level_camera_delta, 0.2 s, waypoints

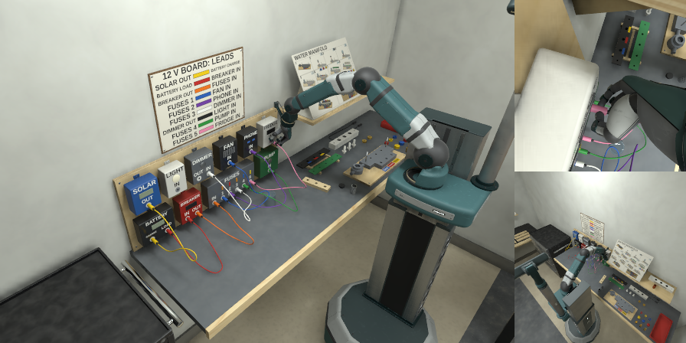R 67 894 1507, -72 69 -9, 61 69 40, 1, tips 16 36 105, 20 57 107, 7 46 63. Base. Camera 1951, 0 57 82, 100 0 0

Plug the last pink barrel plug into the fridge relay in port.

R500497501500500501508t500494501i500506500m500499502 B500500500
